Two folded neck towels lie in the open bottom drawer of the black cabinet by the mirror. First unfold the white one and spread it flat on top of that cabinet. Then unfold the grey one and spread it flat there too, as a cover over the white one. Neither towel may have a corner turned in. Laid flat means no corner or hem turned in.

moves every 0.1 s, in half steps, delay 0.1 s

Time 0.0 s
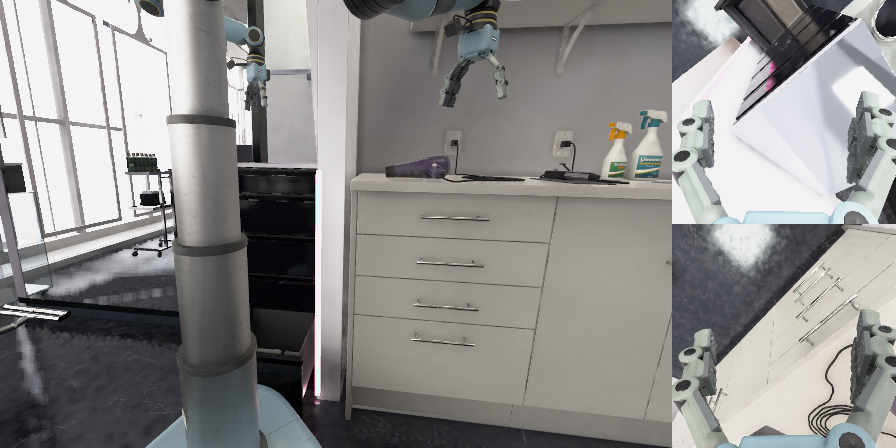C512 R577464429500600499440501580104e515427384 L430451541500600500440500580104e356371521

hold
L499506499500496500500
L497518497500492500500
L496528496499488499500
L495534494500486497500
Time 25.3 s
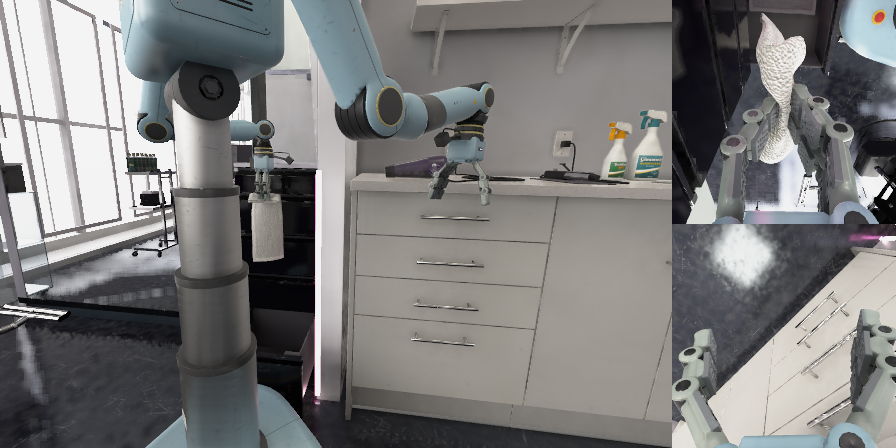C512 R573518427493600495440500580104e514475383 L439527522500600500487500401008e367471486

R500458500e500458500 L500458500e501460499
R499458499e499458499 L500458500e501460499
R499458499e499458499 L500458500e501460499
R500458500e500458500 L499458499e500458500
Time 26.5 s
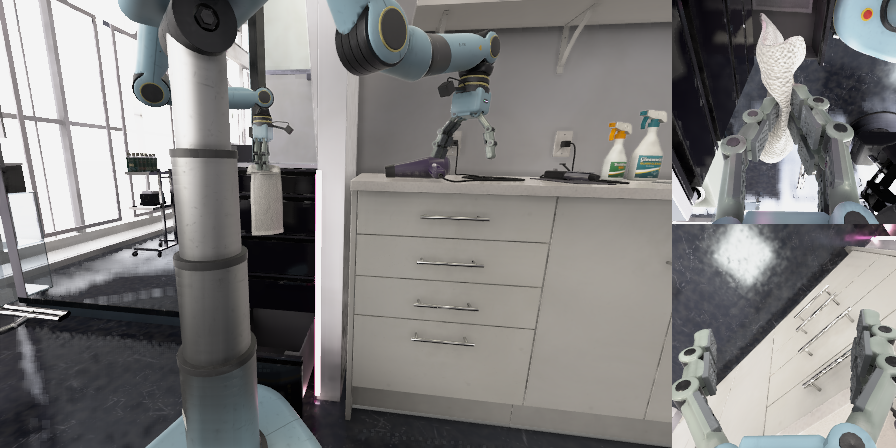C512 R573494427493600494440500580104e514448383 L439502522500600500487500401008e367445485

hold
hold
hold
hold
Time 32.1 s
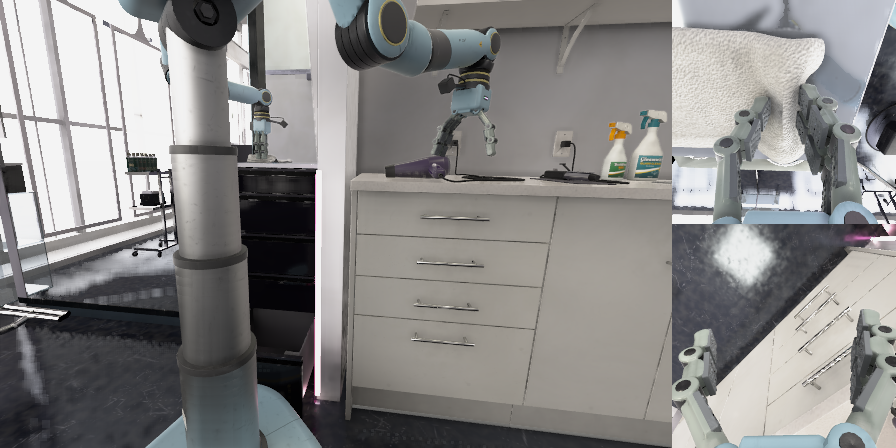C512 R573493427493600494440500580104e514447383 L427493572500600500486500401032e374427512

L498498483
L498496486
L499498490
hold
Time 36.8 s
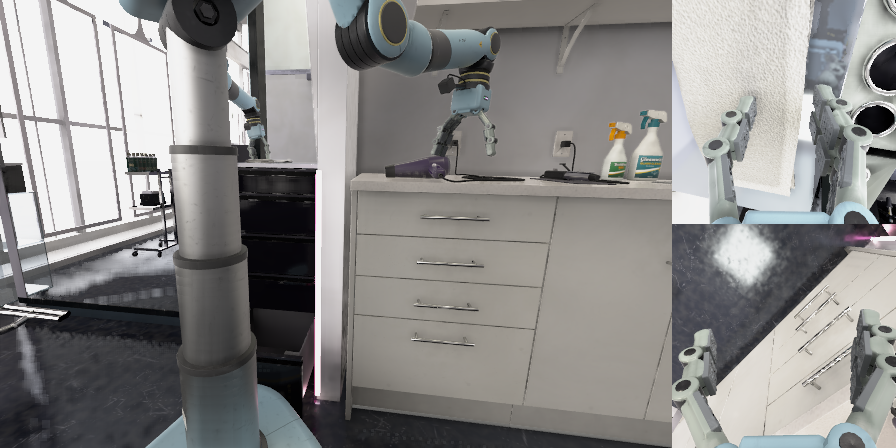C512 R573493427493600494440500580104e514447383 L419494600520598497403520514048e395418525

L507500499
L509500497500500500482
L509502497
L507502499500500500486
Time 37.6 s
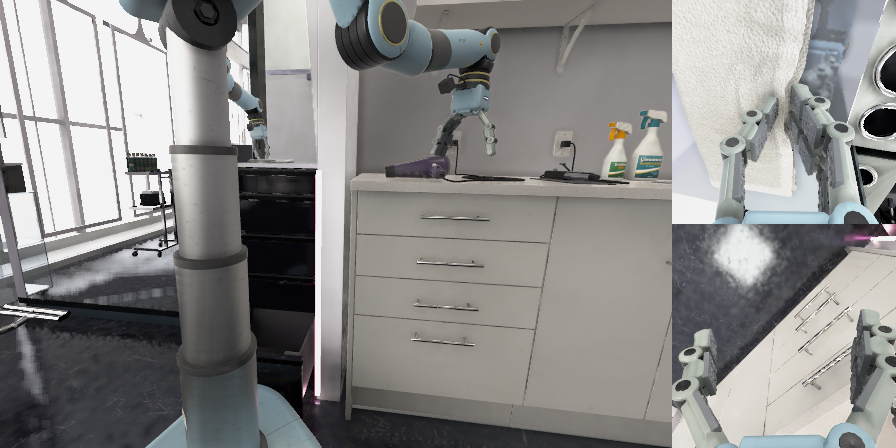C512 R573493427493600494440500580104e514447383 L422495600520598497403520514005e397418525

L504500499
L504500499
L506500497
L506500497
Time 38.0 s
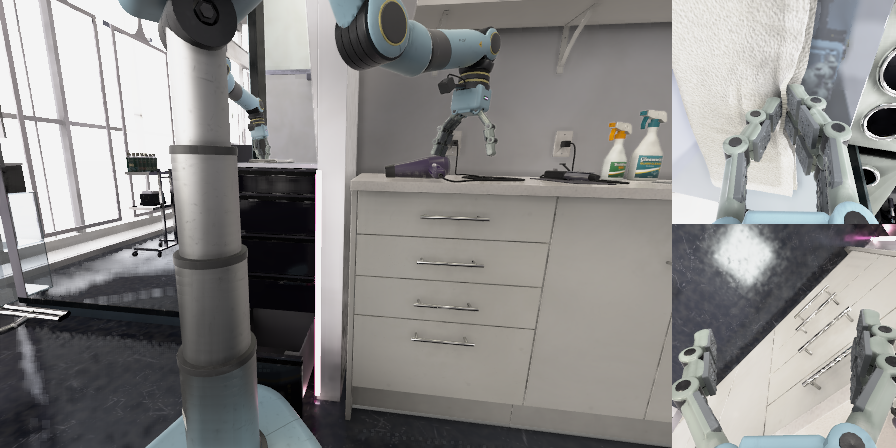C512 R573493427493600494440500580104e514447383 L423495599520598497403520514003e397419525

hold
hold
hold
L501494499501502507500
L504486499502502517500
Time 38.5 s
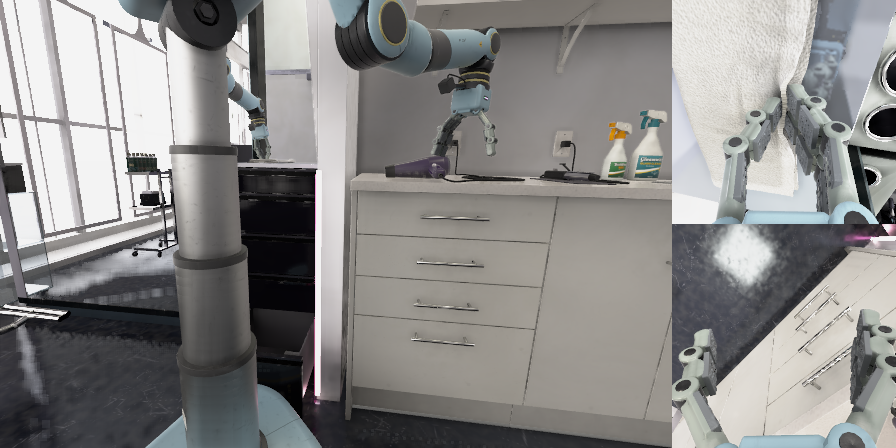C512 R573493427493600494440500580104e514447383 L424495599520598497403520514003e397419525

L506476497503504530500
L509468497506504541500
L513464499508504550500
L519464496507504554500
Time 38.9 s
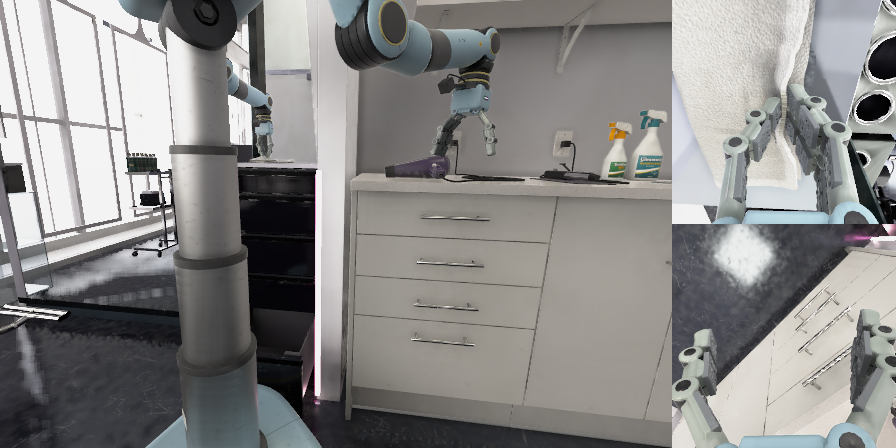C512 R573493427493600494440500580104e514447383 L425491599500600499401500516003e400421524

L526470495505502555500
L537474493507502554500
L561476489507502543500
L584482484506500527500
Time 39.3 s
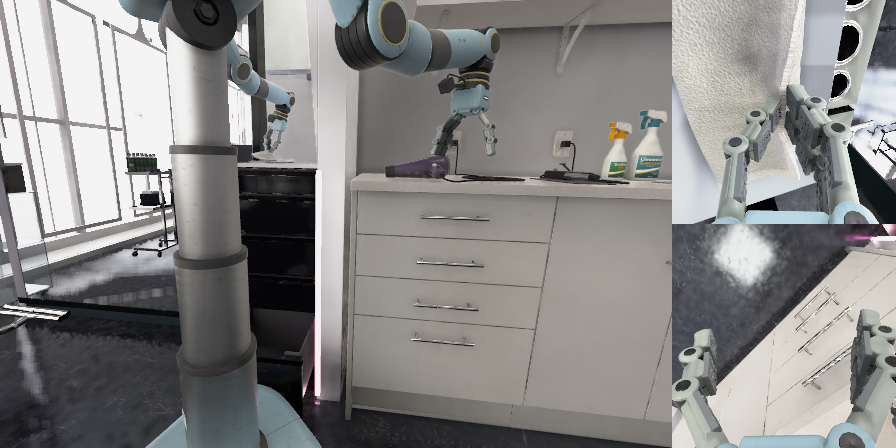C512 R573493427493600494440500580104e514447383 L430484598463593505409463517003e418421523

L598500482501500499500
L607520480498500472500
L607532480497500456500
L605536481496502452500
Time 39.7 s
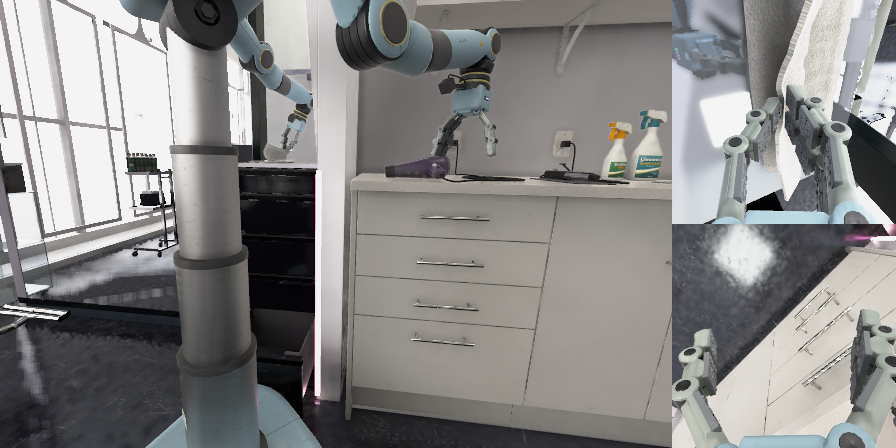C512 R574493427493600494440500580104e514447383 L450484595461592506409461516003e434414522

L601538482497502453500
L592538485501500458500
L570532487502500468500
L544524492502502479500
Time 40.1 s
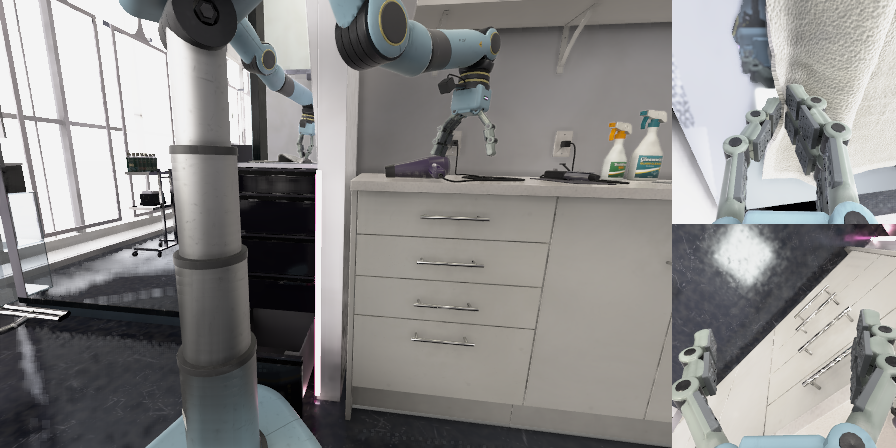C512 R573493427493600494440500580104e514447383 L471491591491599505402491517003e437416520

L521512496502502487500
hold
hold
hold
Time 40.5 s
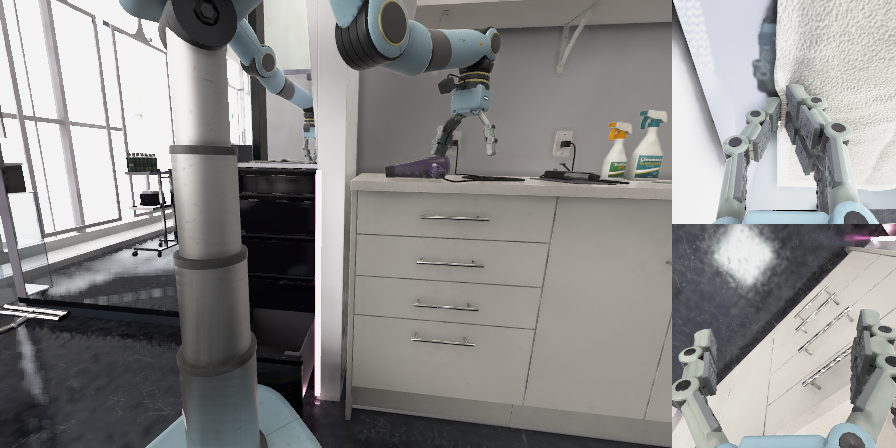C512 R573493427493600494440500580104e514447383 L477494590501600507402500518003e436418519

L503500500499496499512
L504498499497494497524
L504494499499494496500
L501490499499496496519
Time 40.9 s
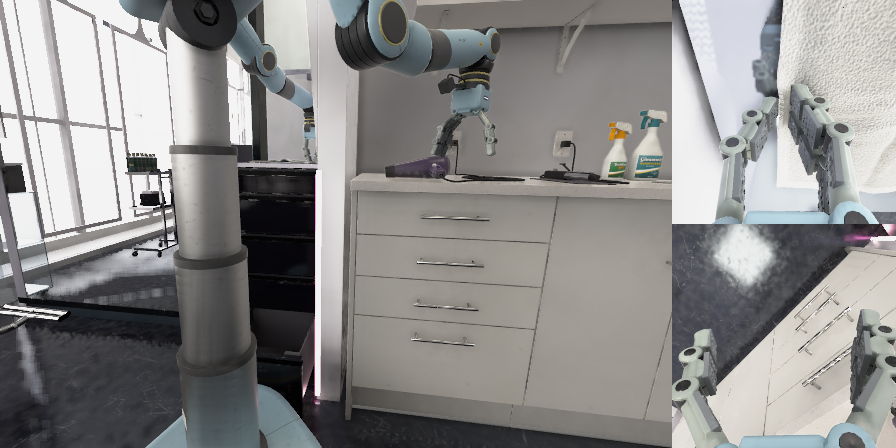C512 R573493427493600494440500580104e514447383 L477494590502600505401501516016e437417520

L499480496497498497500
L495466494494498497511
L486448488493500498500
L477438475490500498514
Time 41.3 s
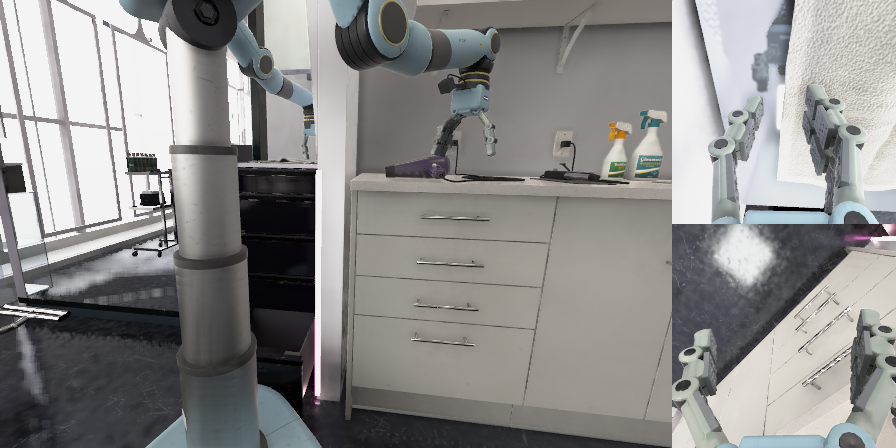C512 R573493427493600494440500580104e514447383 L477490589505600504401504514041e434419519

L459442456
L444454437497500500511
L435462424
L431462420499500501511
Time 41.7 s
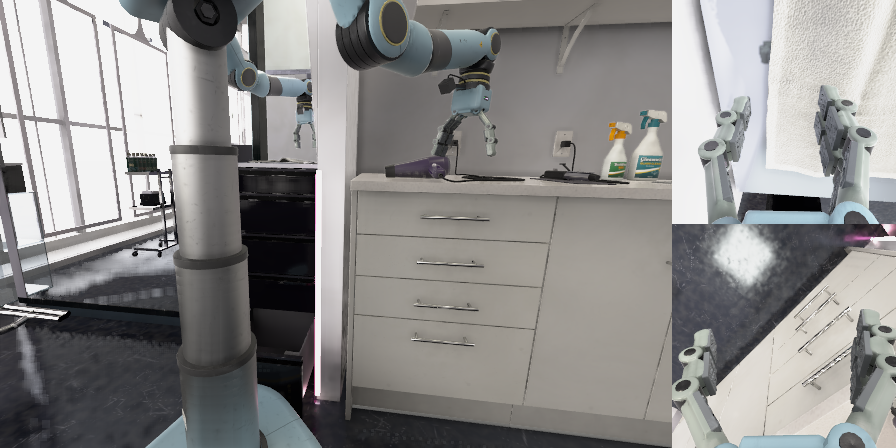C512 R573493427493600494440500580104e514447383 L469479581505600500401505513061e418430516

L429462418
L432466416496500501510
L439478409494502503500
L445490401493502504506
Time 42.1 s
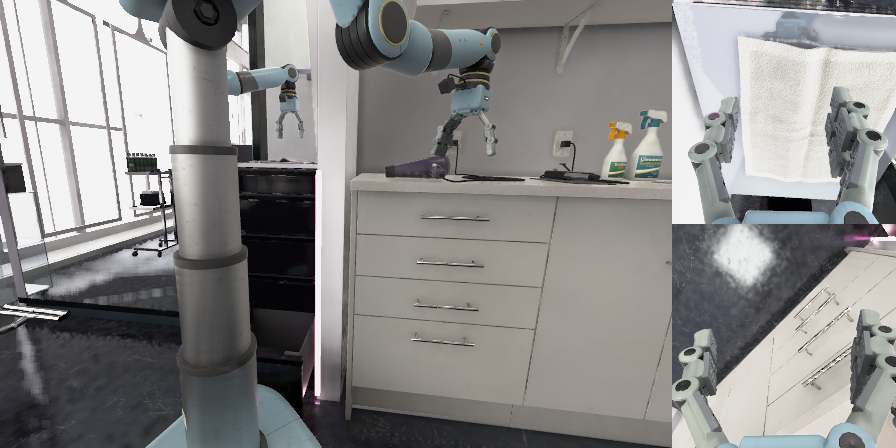C512 R573493427493600494440500580104e514447383 L455471564504600501401504513078e392433513

L457504395493500504500
L464518394493500504506
L470532394493500504500
L471544399493500504504
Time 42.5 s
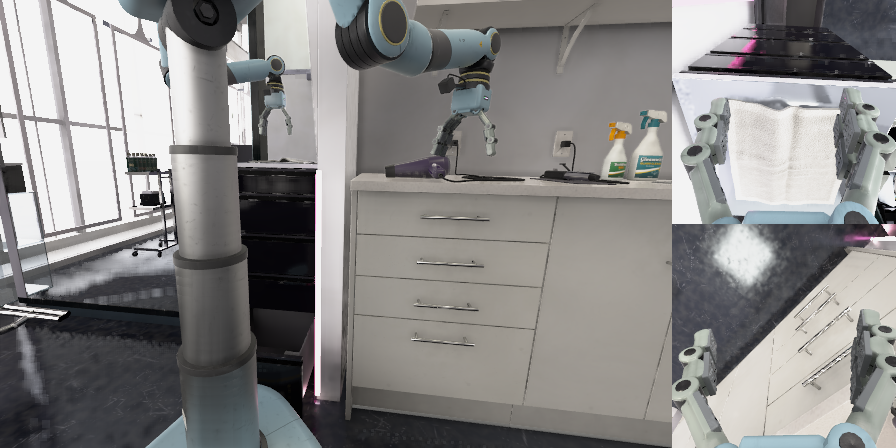C512 R573493427493600494440500580104e514447383 L445472543501600498401501514089e373430509

L476562410491500503500
L480578420489500502503
L484590433489500502500
L486594442490500501503
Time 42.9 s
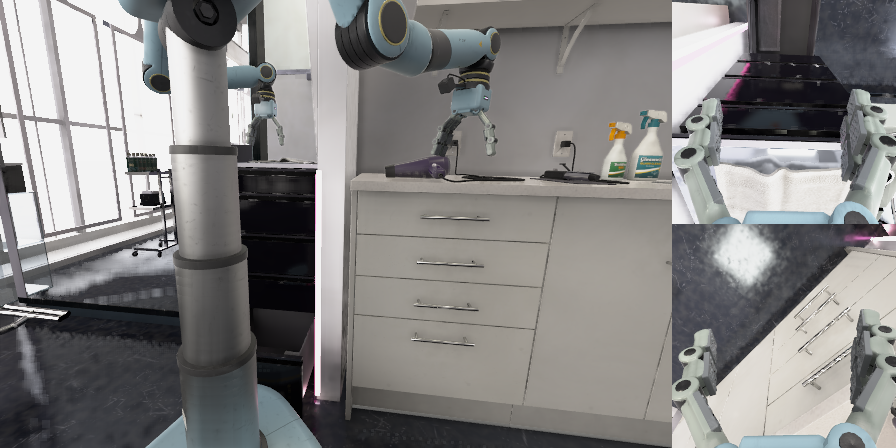C512 R573493427493600494440500580104e514447383 L440485524499600493401500514096e366435498

L488598446492500500500
L489596447493500501503
L489594447493500501500
L490586452493500501500
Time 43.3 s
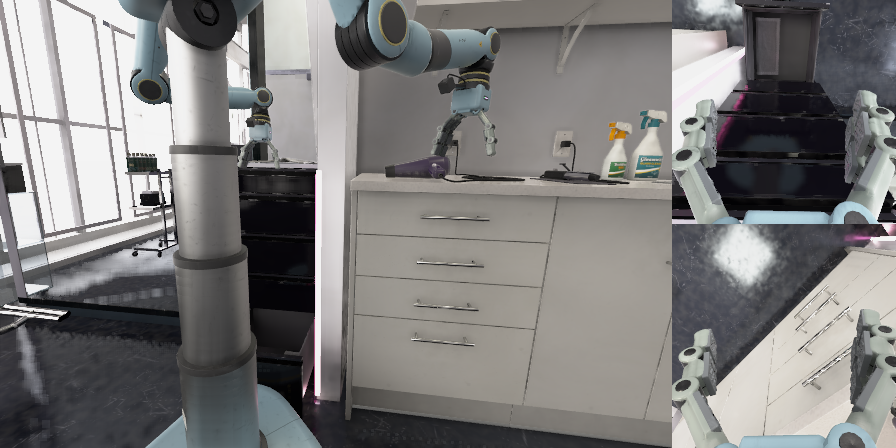C512 R573493427493600494440500580104e514447383 L437505512498599487401500514103e368446481

L491566462
L494542476499500501500
L496520487
hold
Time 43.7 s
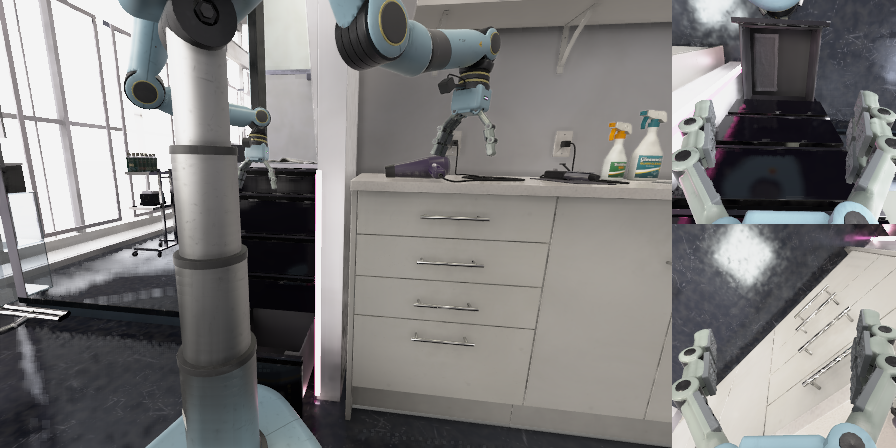C512 R573493427493600494440500580104e514447383 L436520504497598483401500514103e371451470

hold
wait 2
L500500500
R500504500 L500504500
R500512500e500514500 L500512500e499512501
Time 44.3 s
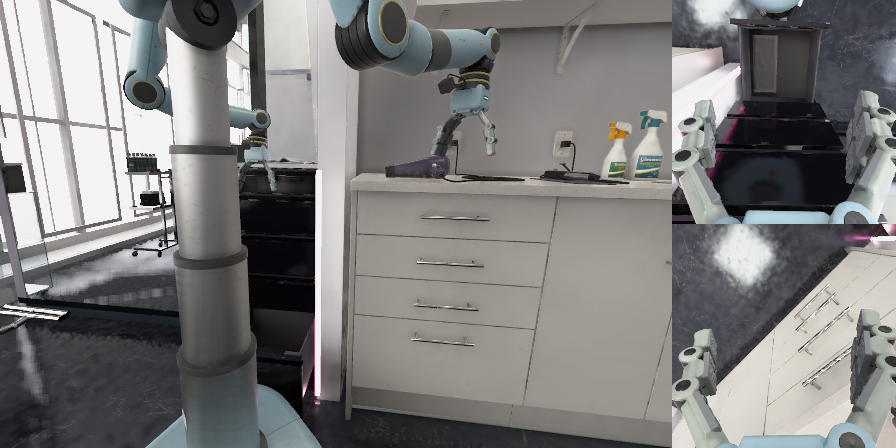C512 R573493427493600494440500580104e514447383 L436521504497598483401500514103e371451470

R500524500e500526500 L500522500e497524503
R499534499e500538500 L500532500e497536503
R500540500e500542500 L500540500e499540501
R500548500e500544500 L500550500e501544499
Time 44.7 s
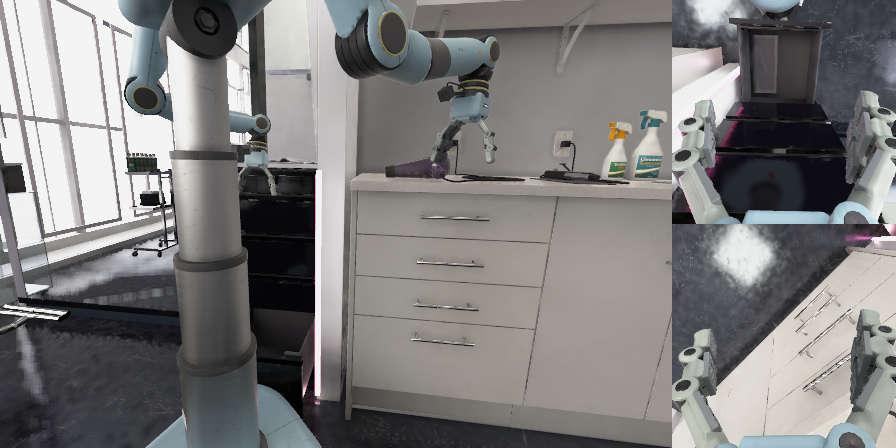C512 R573498427493600494440500580104e514452383 L436526504497598483401500514103e371455470

R500552500e499544499 L500554500e503544497
R499548499e499544499 L500548500e501542499
R499542499e500544500 L499542499e499542501
R500542500e500544500 L500542500e499542501
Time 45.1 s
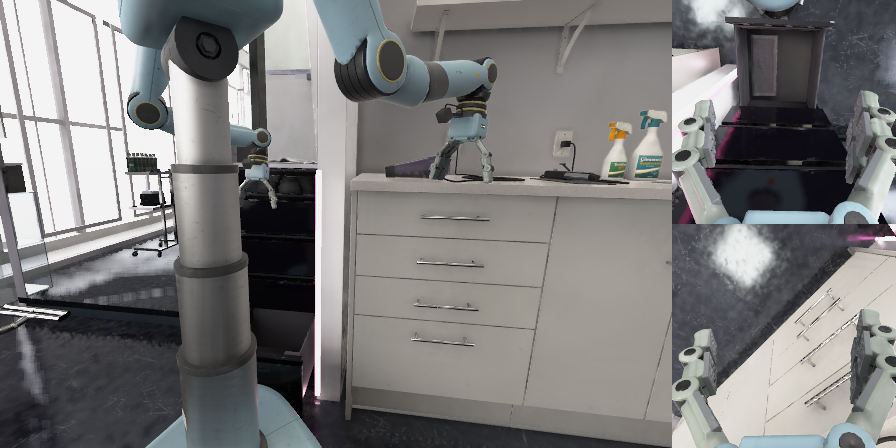C512 R573508427493600494440500580104e514461383 L436536504497598483401500514103e372465469

R500542500e500544500 L500542500e499542501
R500542500e500544500 L500542500e499542501
R500542500e500544500 L499542499e499542501
R500542500e500544500 L499542499e499542501
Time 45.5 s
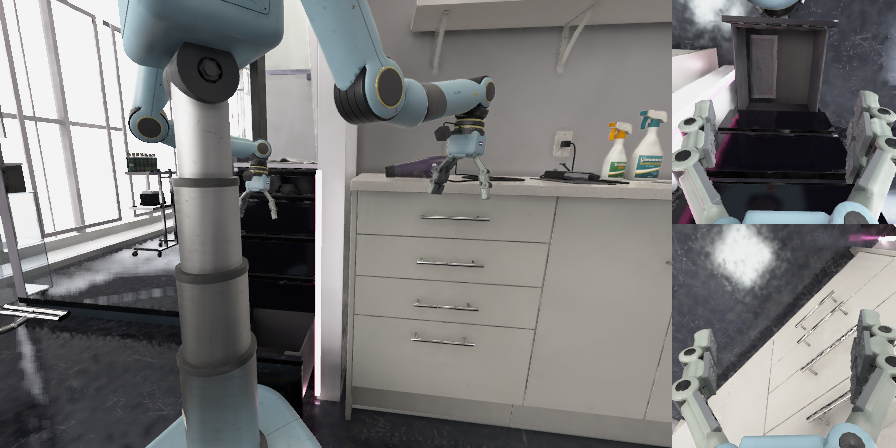C512 R573517427493600494440500580104e514470383 L436545504497598483401500514103e372474469

R500542500e500544500 L500542500e499542501
R499544499e500544500 L500544500e500542500
R499542499e500544500 L500542500e500542500
R500540500e500544500 L500538500e499540501
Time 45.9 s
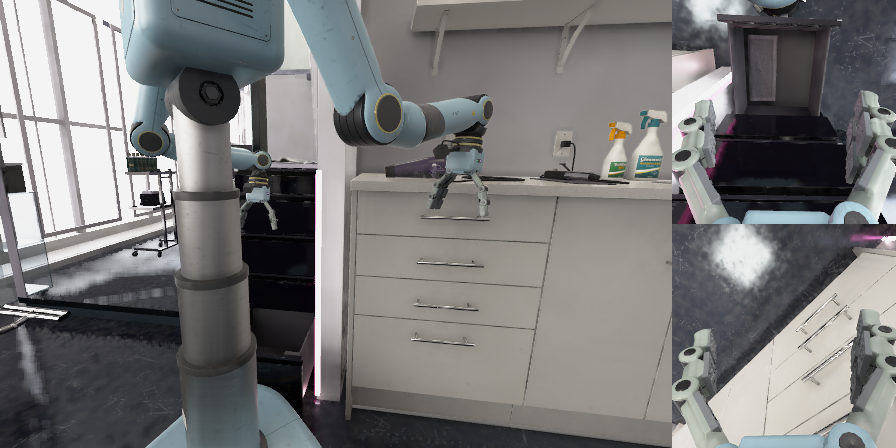C512 R573527427493600494440500580104e514480383 L436555504497598483401500514103e371483470

R500540500e501544501 L500540500e499540501
R500542500e500544500 L500542500e499542501
R500542500e500544500 L501542499e499542501
R500542500e500544500 L500542500e499542501
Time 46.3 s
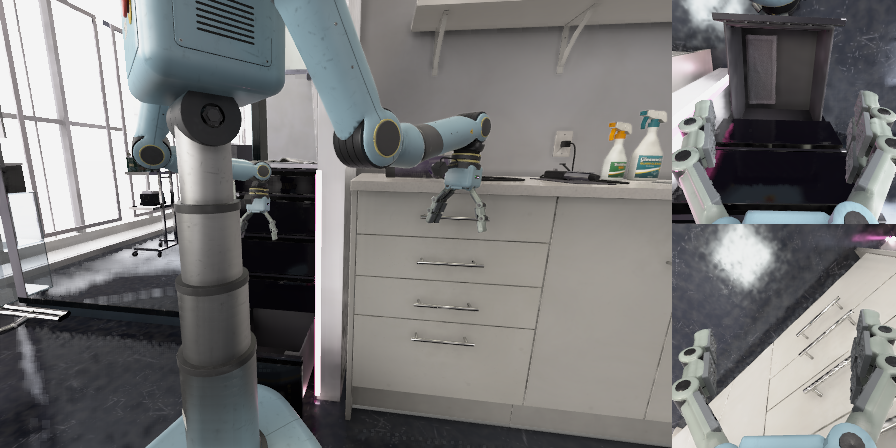C512 R573536427493600494440500580104e514489383 L436564504497598483401500514103e371492470

R500540500e500544500 L499540499e499540501
R499540499e500544500 L500540500e497540503
R500540500e500544500 L500540500e499540501
R500542500e501544501 L500540500e500540503
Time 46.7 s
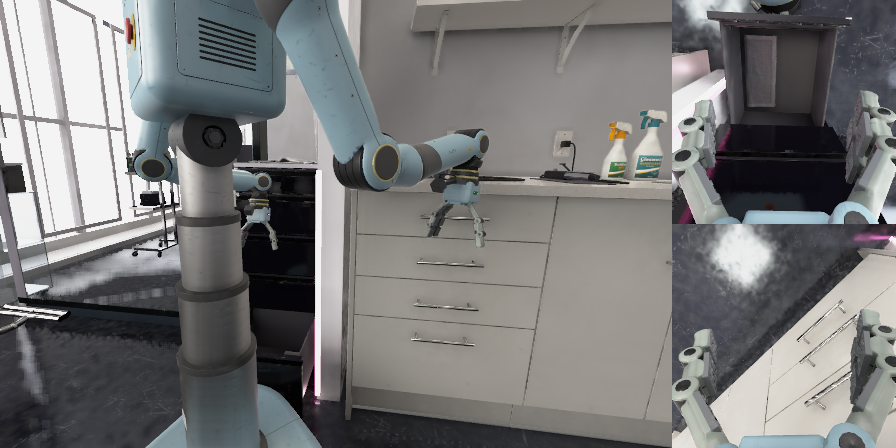C512 R573544427493600494440500580104e514498383 L436572504497598483401500514103e371501470

R500538500e501544501 L500538500e497540503
R499532499e501544501 L500534500e496538504
R500524500e501538501 L500524500e494532505
R500514500e501522501 L500514500e496520504
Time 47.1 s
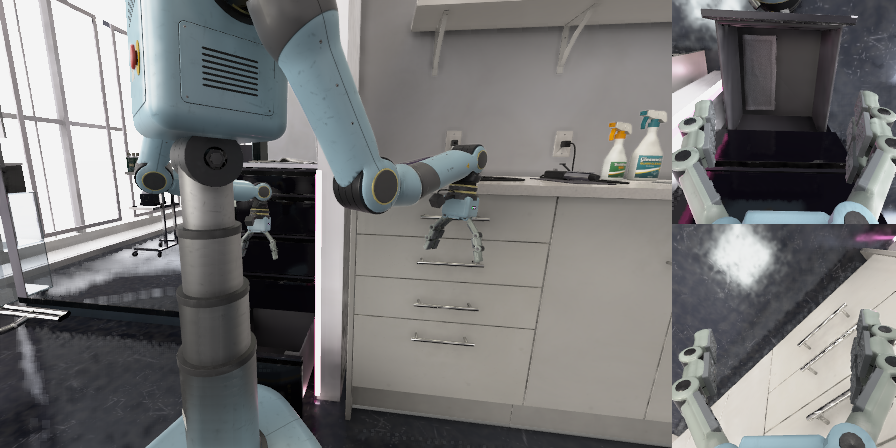C512 R573553427493600494440500580104e514508383 L436581504497598483401500514103e371509470

hold
R500500500
hold
hold
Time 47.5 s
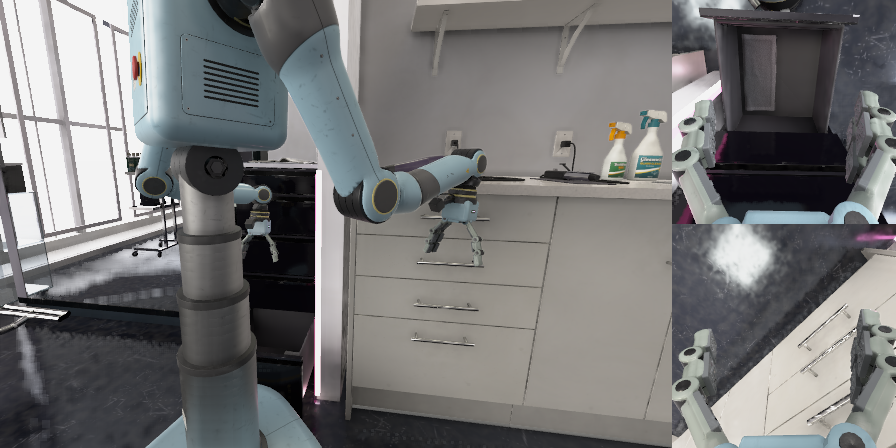C512 R573554427493600494440500580104e514511383 L436582504497598483401500514103e370511471

hold
L500502500
R500508500e500508500 L500506500e499506501
R499518499e500518500 L500516500e499514501
R499526499e500528500 L499526499e499524501
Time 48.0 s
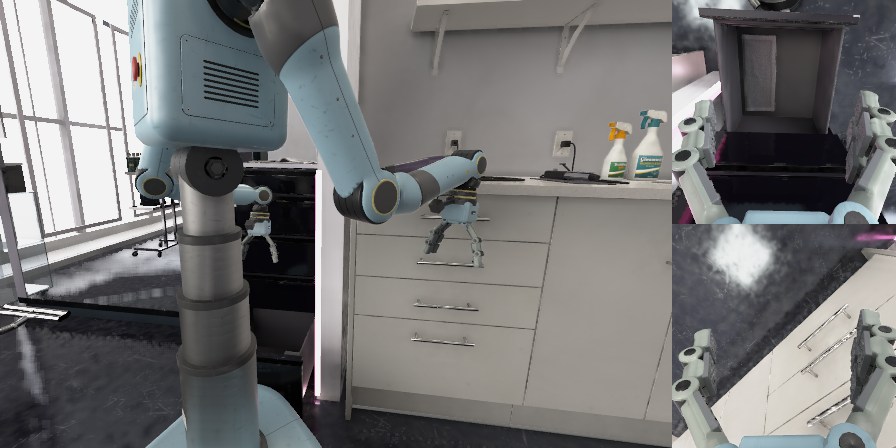C512 R573556427493600494440500580104e514512383 L436584504497598483401500514103e370513471

R500534500e500538500 L499534499e499532501
R500544500e500544500 L499542499e499540501
R500552500e500548500 L500550500e503542500
R499552499e500546500 L500552500e503542500
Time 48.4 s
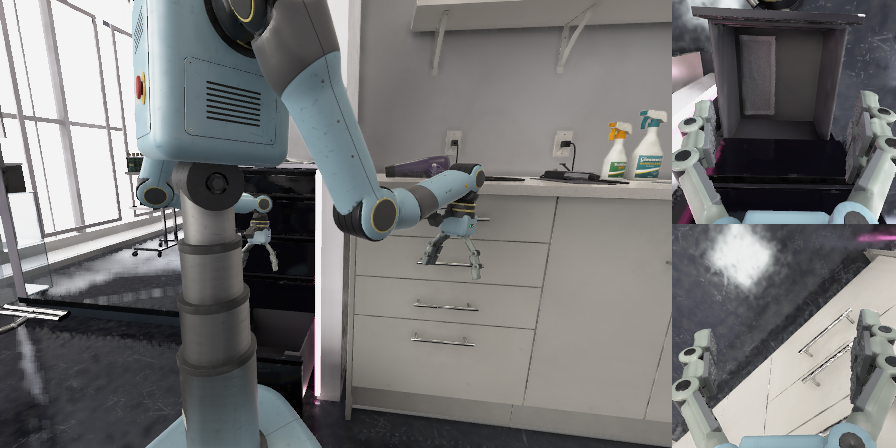C512 R573564427493600494440500580104e514518383 L435592504497598483401499514103e370518471

R499546499e500546500 L499546499e501540501
R499542499e501546501 L499542499e500540503
R500542500e501546501 L500540500e498540504
R500544500499500501500e501546501 L500542500e500540503
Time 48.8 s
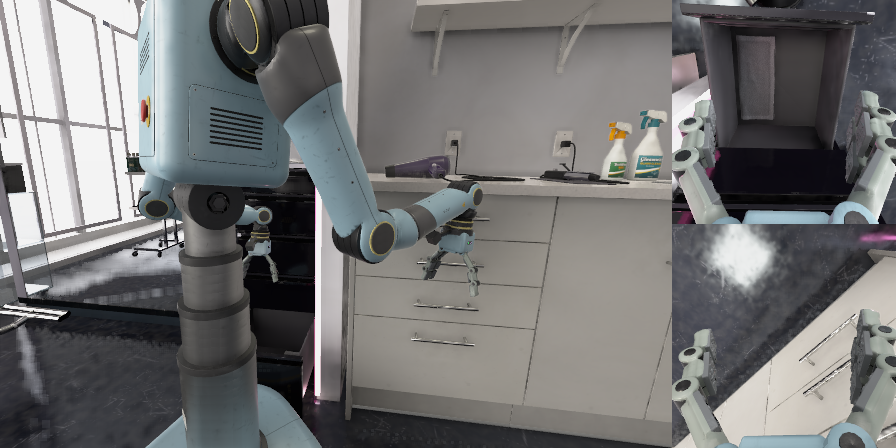C512 R573574427493600494440500580104e514528383 L435602503497598483401499514103e371527471

R500544500e501546501 L500544500e500540503
R500542500e501546501 L500542500e498540504
R500542500e500548500 L500542500e498540504
R500540500e500548500 L499540499e498540504
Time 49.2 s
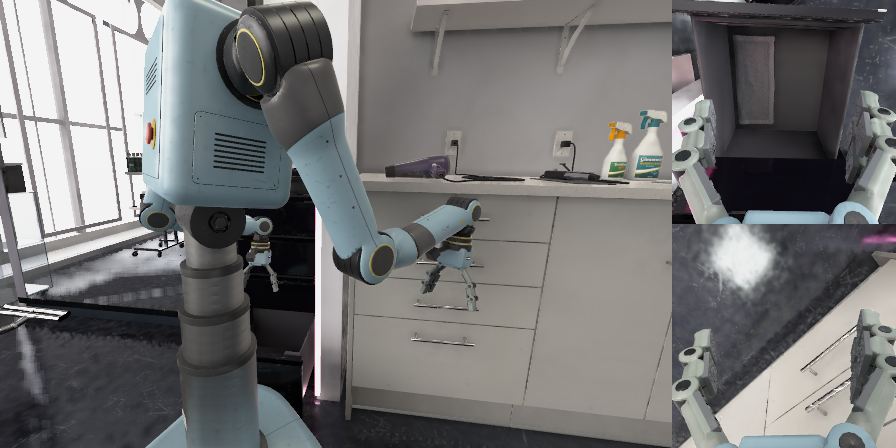C512 R573584427493600494440501580104e514541383 L435612504497598483401499514103e370538472

R499542499e500548500 L499542499e498540504
R499544499e500548500 L500544500e501540504
R500542500e500548500 L500542500e501540504
R500542500e500548500 L499540499499500501500e500538506
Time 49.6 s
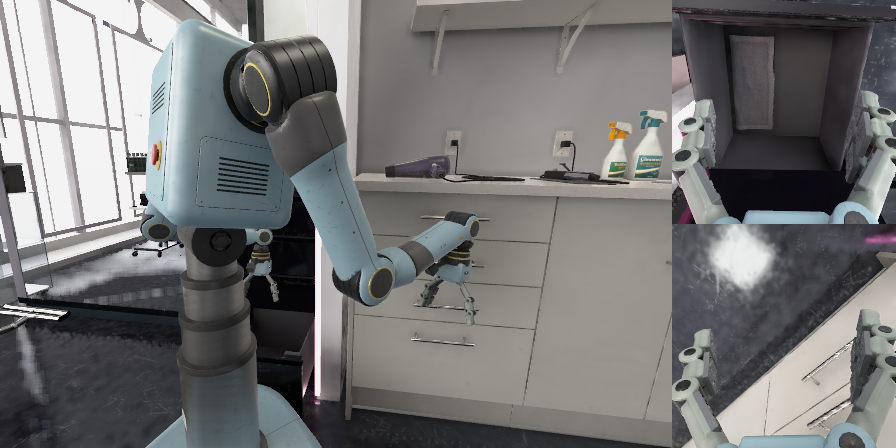C512 R573592426492600494440501580104e514548383 L435620503497598483401499514103e370544472

R500542500e500548500 L499542499e500538506
R500542500e500548500 L500542500500500500500e498538504
R500542500e500548500 L500542500e498538504
R500544500e500548500 L500542500e498538504
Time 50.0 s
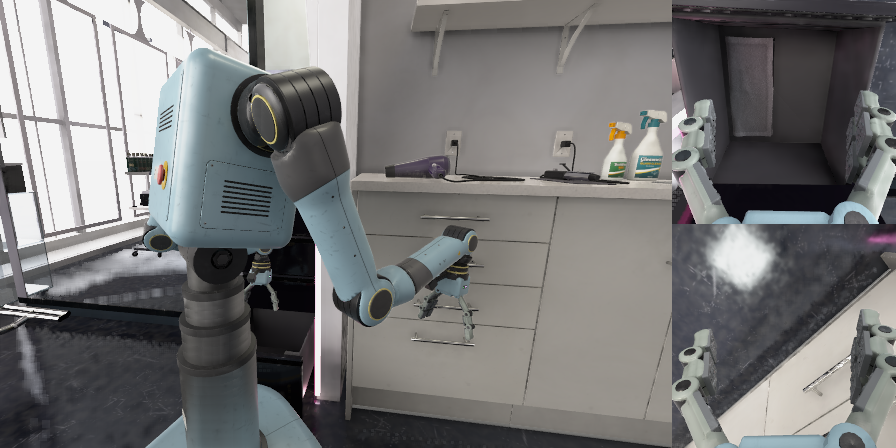C512 R573601427493600494440501580104e515558384 L435629503497598482401499514103e370552473

R500542500e500548500 L500542500e498538504
R500540500e501548499 L500540500e497536506
R500540500e501548499 L501540501e497536506
R500538500e503548500 L501538501e498536507
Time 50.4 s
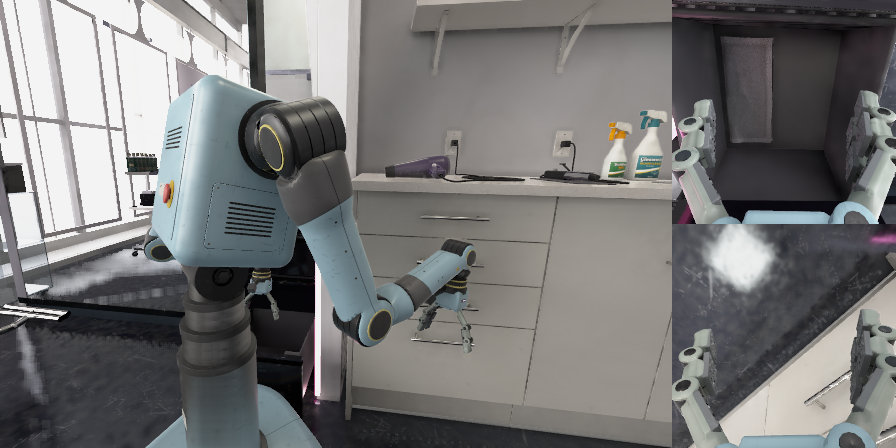C512 R573610427492600494440500580104e515569384 L435638503497598482401499514103e370560474

R501530501501500499500e504548502 L503532500e494532511
R501520501e504538502 L503522500e493524510
Re503520500 L501512501501500499500e496512507
hold
